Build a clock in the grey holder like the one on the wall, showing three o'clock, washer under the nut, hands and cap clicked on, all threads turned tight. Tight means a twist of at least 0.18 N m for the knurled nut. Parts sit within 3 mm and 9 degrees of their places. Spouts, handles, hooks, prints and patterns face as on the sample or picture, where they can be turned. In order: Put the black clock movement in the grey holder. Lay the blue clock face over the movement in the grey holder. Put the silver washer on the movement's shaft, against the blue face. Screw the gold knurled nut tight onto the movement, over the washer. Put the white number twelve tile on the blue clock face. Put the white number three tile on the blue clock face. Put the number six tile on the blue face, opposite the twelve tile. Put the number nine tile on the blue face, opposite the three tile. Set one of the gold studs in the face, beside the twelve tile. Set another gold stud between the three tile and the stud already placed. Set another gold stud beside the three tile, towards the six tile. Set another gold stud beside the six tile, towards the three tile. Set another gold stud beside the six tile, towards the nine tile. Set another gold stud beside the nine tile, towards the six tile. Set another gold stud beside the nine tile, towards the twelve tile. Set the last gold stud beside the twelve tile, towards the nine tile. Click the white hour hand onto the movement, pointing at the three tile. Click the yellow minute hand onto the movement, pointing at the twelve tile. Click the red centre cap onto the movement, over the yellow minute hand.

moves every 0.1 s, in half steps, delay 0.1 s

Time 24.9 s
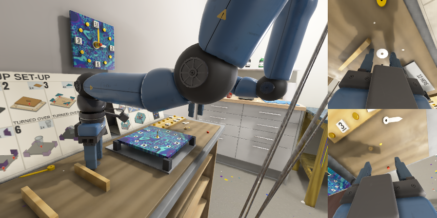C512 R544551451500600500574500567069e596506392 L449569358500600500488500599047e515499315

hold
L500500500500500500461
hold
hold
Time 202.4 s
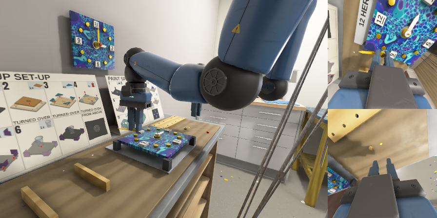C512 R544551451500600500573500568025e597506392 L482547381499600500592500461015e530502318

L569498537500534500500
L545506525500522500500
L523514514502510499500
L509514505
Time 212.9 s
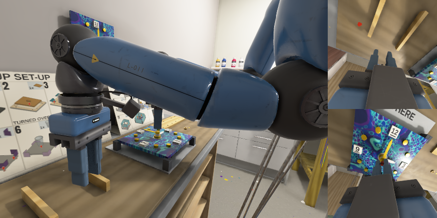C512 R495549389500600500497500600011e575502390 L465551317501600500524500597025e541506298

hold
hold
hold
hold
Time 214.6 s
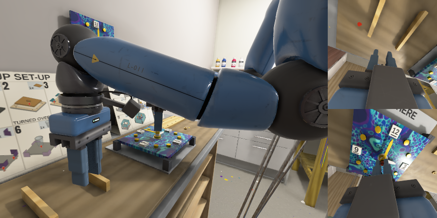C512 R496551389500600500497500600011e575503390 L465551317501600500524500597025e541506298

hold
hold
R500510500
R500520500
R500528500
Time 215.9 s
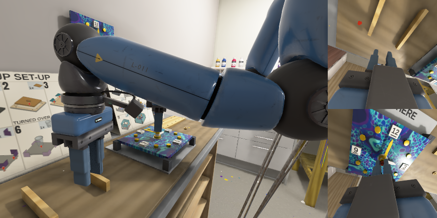C512 R496551389499600500497500600011e575503390 L465551317500600500524500597025e541506298

R502494499
R500492500
hold
R502492499
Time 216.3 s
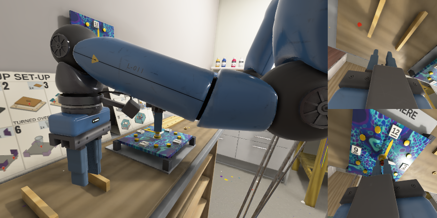C512 R496551389500600500497500600011e575503390 L465551317500600500524500597025e541506298

hold
hold
hold
R500500500
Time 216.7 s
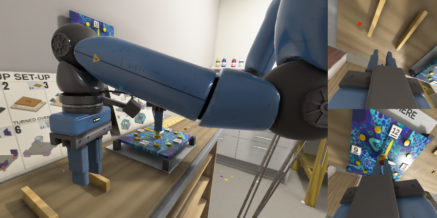C512 R496551389500600500497500600011e575503390 L465551317500600500524500597025e541506298

R502504499500500500510
hold
hold
hold
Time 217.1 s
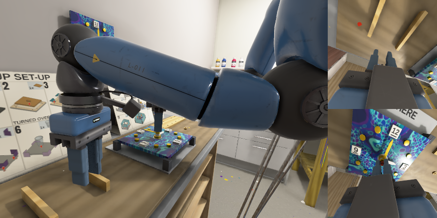C512 R496551389500600500497500600021e576503390 L465551317500600500524500597025e541506298

R500498500
R503486501
R510474504500502500500
R533472517500506500500
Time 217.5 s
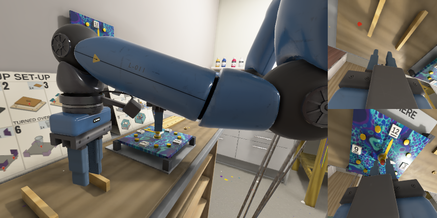C512 R497549389500600500497500600021e576503390 L465551317500600500524500597025e541506298

R558476531500512500539
R579484541500518500500
R595492548500522500500
R601498552500522500500
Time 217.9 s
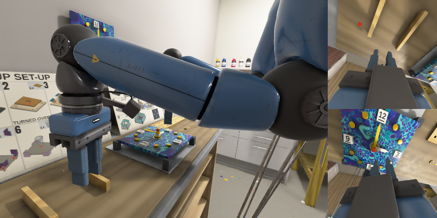C512 R510544396499600500508500600021e591505391 L465551317500600500524500597025e541506298

R602502554501522497500
R601508552501524497500
R596514550502524499500
R582518542502522499500
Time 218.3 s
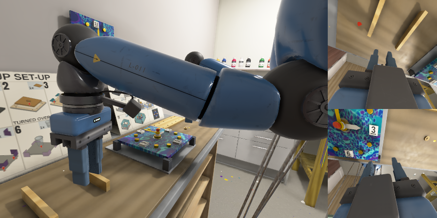C512 R533545408500600500525501597060e610505387 L465551317500600500524500597025e541506298

R565520534500522500500
R541522522500516500500
R522520513502510499500
R509512505
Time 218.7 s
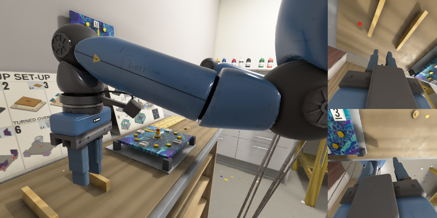C512 R545550414499600500538501592060e618504382 L465551317500600500524500597025e541506298

hold
hold
R500500500
hold
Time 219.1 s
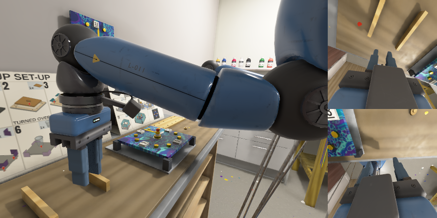C512 R546551414500600500540500592060e618504381 L465551317500600500524500597025e541506298

hold
hold
hold
hold
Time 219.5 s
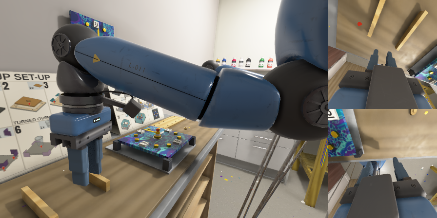C512 R546551414500600500540500592060e618504381 L465551317500600500524500597025e541506298

hold
hold
hold
hold
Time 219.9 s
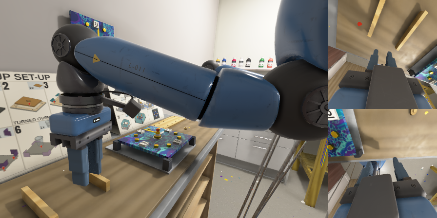C512 R546551414500600500540500592060e618504381 L465551317500600500524500597025e541506298

done
